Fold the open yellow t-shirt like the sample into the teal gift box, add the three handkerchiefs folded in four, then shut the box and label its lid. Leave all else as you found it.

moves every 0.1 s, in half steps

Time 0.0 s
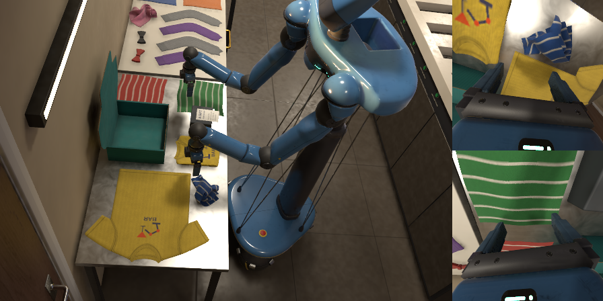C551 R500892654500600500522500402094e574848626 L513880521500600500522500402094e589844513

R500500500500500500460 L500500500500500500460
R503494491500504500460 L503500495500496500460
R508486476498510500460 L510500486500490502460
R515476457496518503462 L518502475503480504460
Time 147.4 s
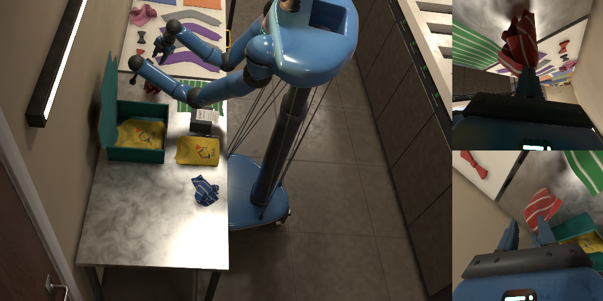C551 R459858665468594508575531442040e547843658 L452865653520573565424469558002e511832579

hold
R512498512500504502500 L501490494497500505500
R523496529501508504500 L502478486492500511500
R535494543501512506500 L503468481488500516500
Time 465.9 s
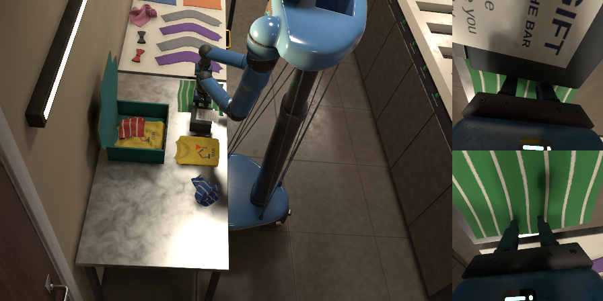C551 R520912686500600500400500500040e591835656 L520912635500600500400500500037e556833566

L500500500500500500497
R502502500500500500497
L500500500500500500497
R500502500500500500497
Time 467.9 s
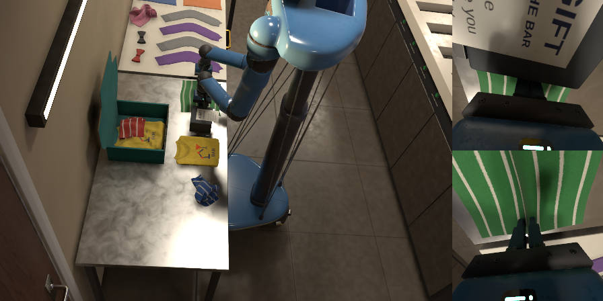C551 R520912686500600500400500500011e591835656 L520912635500600501400500500005e556833566

L500500500500500500497
R502502500500500500497
hold
hold
hold
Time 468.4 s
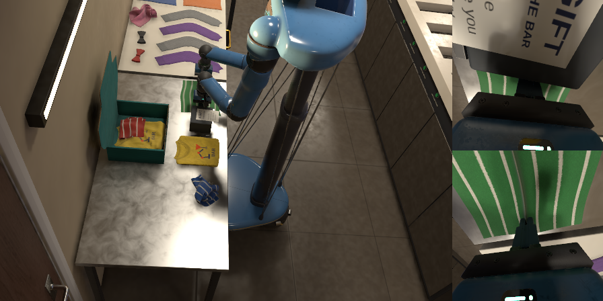C551 R520912686500600501400500500002e592835655 L520912635500600501400500500002e556833566

L500500500500500500506
hold
hold
hold
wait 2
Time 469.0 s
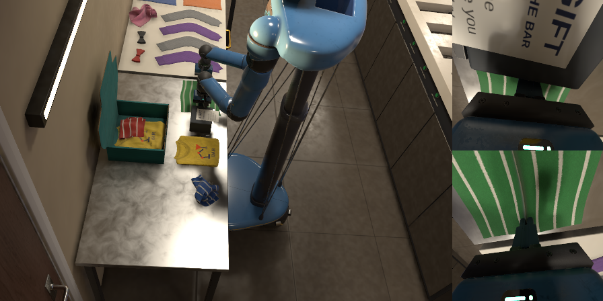C551 R520912686500600501400500500002e592835655 L520912635500600501400500500002e556833566

R500492500500500498497 L500492500500500500492
R502482500 L500480500
R500468500 L500466500
R500458498 L500458500
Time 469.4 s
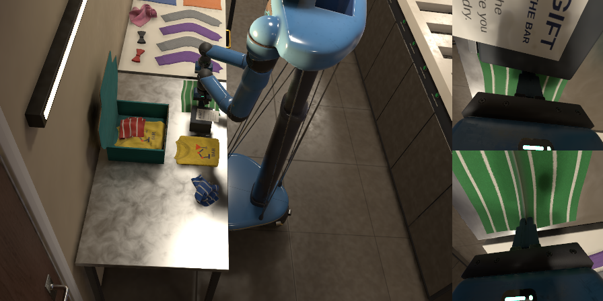C551 R520907686500600500400500500002e592835655 L520907635500600501400500500002e557833565

R500454498 L500454500
R502454498 L500454500
R502454500498500502500 L500454500
R500454500 L500456500498500502500
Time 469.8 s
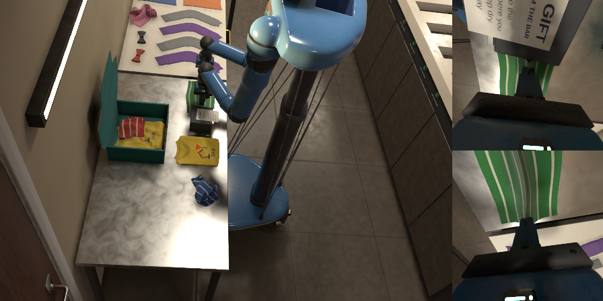C551 R520897686499600500400499500002e594835654 L520897635500600501400500500002e558833564

R498454500500500502500 L498456500499500504500
R498454500501500504500 L498454500499500504500
R498456498501500506500 L498454500501500504500
R498456498501500506500 L498454500501500506500
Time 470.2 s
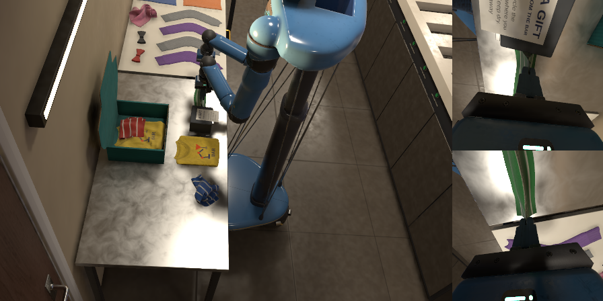C551 R519887686495600501400495500002e595834654 L519887635496600501400496500002e558834563

R500454500499500504500 L498454500499500506500
R498454500499500506500 L498454500499500506500
R494456499500500510500 L494456499500500510500
R491456497500500514500 L492456499500500514500
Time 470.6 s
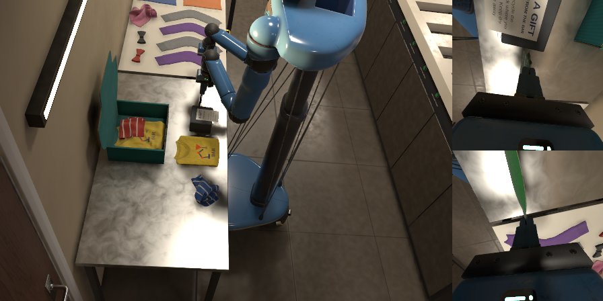C551 R519877685489599500401489500002e596834653 L518877634489599500401489500002e558834564

R490456498500500516500 L490456498500500516500
R488456498500500516500 L487456496499500516500
R483456497500500516500 L483456497499500516500
R481456495500500516500 L479454497500500516500
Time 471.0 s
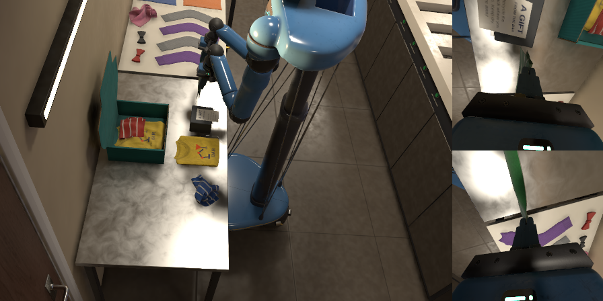C551 R515867685477597501403477500002e598834652 L515867634477597500403477500002e559834564

R479456495500498514500 L477456495500500516500
R477458495500498514500 L477458494500500516500
R481466495500500512500 L481466495500500512500
R487474496500500510500 L488476498499500508500
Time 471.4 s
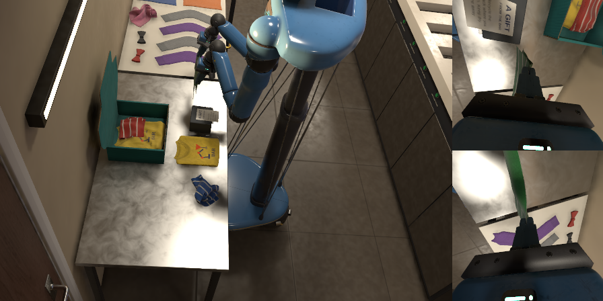C551 R511859684467595500405467499002e597834653 L511858633468595501405468500002e559834564

R494486499 L494486499
R498496500
L500500500500500502500
hold
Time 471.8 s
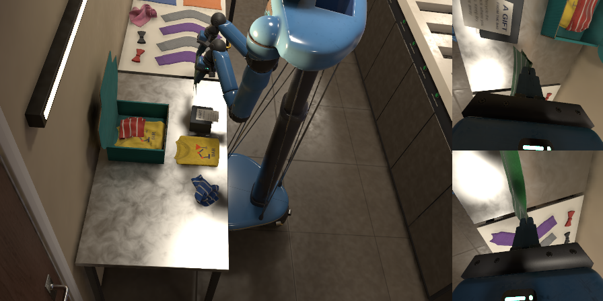C551 R511858684466594500406466499002e597834653 L510857633466594501406466500002e559833565

hold
hold
hold
hold
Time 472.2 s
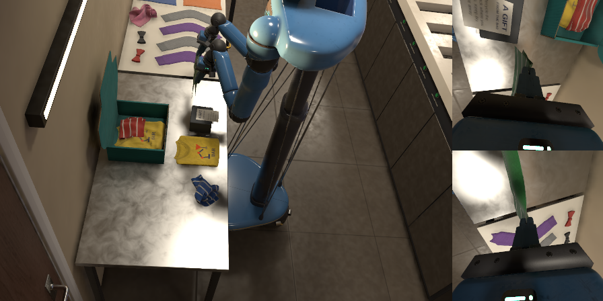C551 R511858684466594500406466499002e597834653 L510857633466594501406466500002e559833565

hold
hold
hold
hold
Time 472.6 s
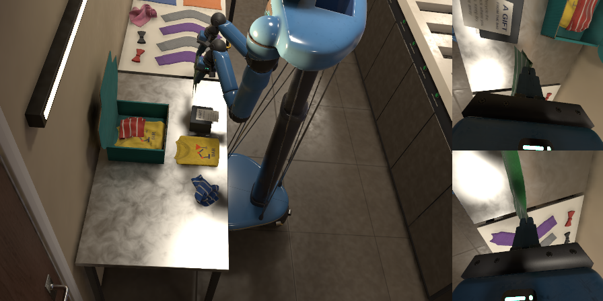C551 R511858684466594500406466499002e597834653 L510857633466594501406466500002e559833565

hold
hold
B500503505
B499511518
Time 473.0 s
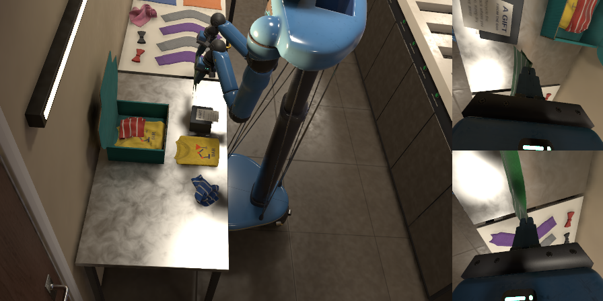C551 R510858682466594499406466498002e597834652 L510857631466594500406466499002e559833564

B498522535
B497531549
B497536557
B497536556
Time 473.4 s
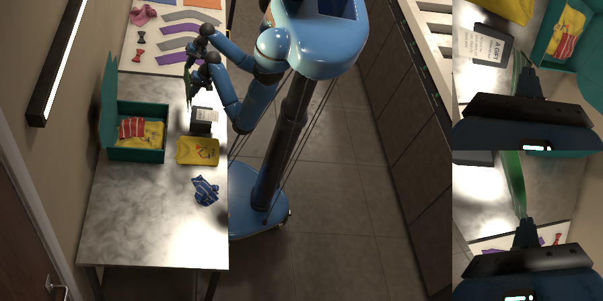C551 R496858653467594495407466484002e588834640 L504857603466594495407466485002e562833547

B497530548
B498520533
B499508515
hold
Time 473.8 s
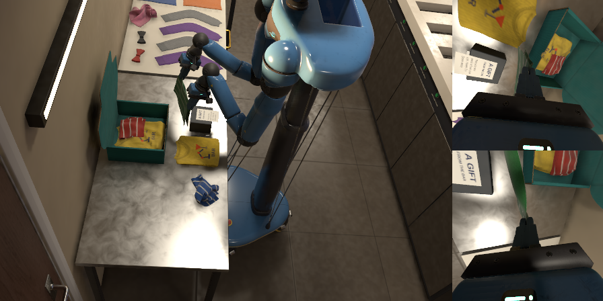C551 R491857637467594493409466476002e582834629 L503857587467594493409466477002e567834534

hold
hold
hold
hold
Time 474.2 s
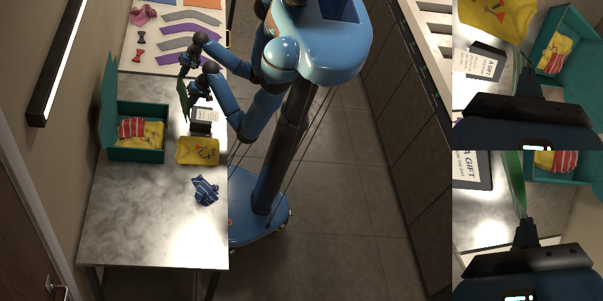C551 R491858639467594492409466477002e582834630 L503857589467594492409466477002e567833535

hold
hold
hold
hold
